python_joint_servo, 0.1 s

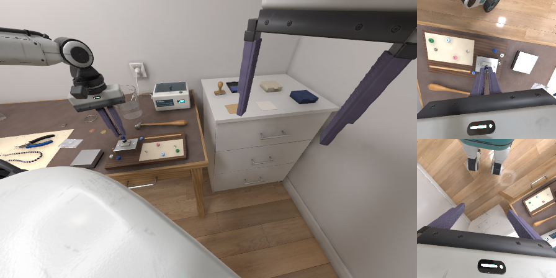R joints 134 2 -96 75 -46 97 -106, 368 51 309, 0 0 -100, 0 100 0, 128. L joints 30 120 -41 110 112 -76 59, 282 541 107, 0 0 -100, -87 50 0, 11. Torso joints 227. Camera 138 46 450, 60 40 -69, 55 -83 0
right.servo_j([2.344, 0.029, -1.677, 1.315, -0.802, 1.692, -1.847])
right.gripper.move(0.128)
left.servo_j([0.528, 2.095, -0.716, 1.912, 1.962, -1.322, 1.031])
left.gripper.move(0.011)
torso.move(0.227)

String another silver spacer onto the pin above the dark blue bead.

left.servo_j([0.522, 2.083, -0.736, 1.919, 1.947, -1.296, 1.039])
left.gripper.move(0.007)
